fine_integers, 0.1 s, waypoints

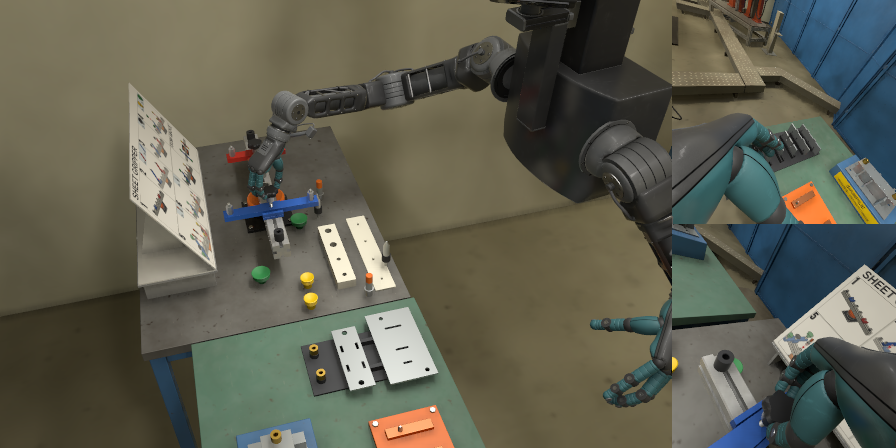R 625 -341 195, 0 1 -100, 92 39 0, 33, tips 14 23 124, 24 71 125, 6 71 125, -10 43 56. L 327 542 403, 64 -45 -62, -40 -89 24, 96, tips 15 12 123, 21 -106 124, 4 -106 125, -13 -107 122. Base. Camera 908 959 1202, -26 -71 -65, -93 36 -3
62456,-34080,19474,-17296,-26145,-136,3345,1434,2264,12403,2372,7118,12521,594,7100,12535,-1003,4334,5587,32711,54228,40309,24960,-3913,10853,9600,1502,1197,12309,2112,-10565,12424,399,-10619,12530,-1256,-10691,12154,0,0,0

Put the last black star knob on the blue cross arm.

62435,-34097,18972,-17461,-25904,-407,1860,1683,5009,11549,2176,5775,12181,569,5755,12075,-1079,4276,5553,32710,54247,40279,24962,-3914,10852,9600,1501,1195,12310,2111,-10563,12425,399,-10616,12531,-1257,-10692,12153,16,-3,7
